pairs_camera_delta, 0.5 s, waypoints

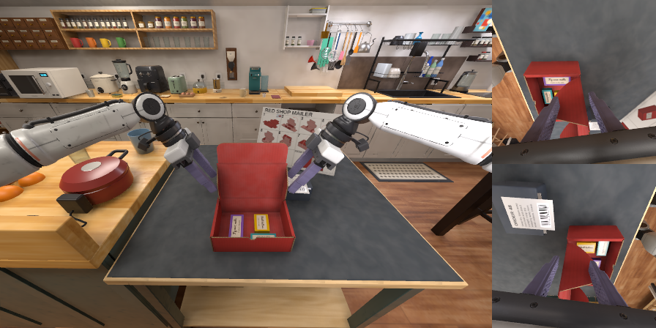R 145 54 520, -46 70 55, -16 54 -83, 63. L -107 52 519, 46 70 55, -15 -55 82, 62. Base. Head 0 34. Camera 517, 0 -82 -57

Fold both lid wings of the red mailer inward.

R: position x=-32 y=-6 z=+5 rotation rx=+4.2 ry=-10.9 rz=+0.1 grip=-40 | L: position x=+33 y=-6 z=+5 rotation rx=+4.4 ry=+10.6 rz=+0.1 grip=-40 | base forward=+0 left=+0 turn_left=+0.0
